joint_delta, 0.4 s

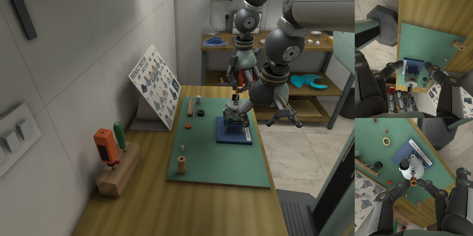R joints 111 12 -107 111 -70 15 45, 431 1 1065, -1 1 -100, -81 59 2, 11, tips 0 -16 145, 23 91 138, 0 13 147, -23 92 138. L joints 122 64 -117 138 -71 11 -4, 382 235 1079, 4 -17 -98, 98 21 0, 46, tips 0 33 145, 23 -102 130, 0 -31 146, -23 -102 130. Torso joints 824. Base. Camera 489 771 1459, 19 -79 -58, -98 -20 -4

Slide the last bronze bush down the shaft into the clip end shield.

R486502494495508490494489t500505498i500500500m500493497r500503497 L500501500500500500500501t500501500i500498499m500500500r500498499 B500500500
